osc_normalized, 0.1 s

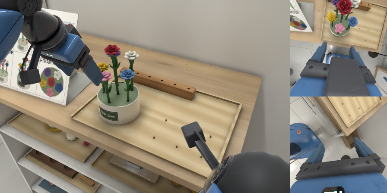R 331 -196 985, 44 19 -88, 84 -42 34, 94. L 423 156 1068, 47 1 -88, 3 -100 0, 75. Base. Camera 90 -211 1375, 67 40 -62, 51 -86 -1

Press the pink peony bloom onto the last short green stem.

done
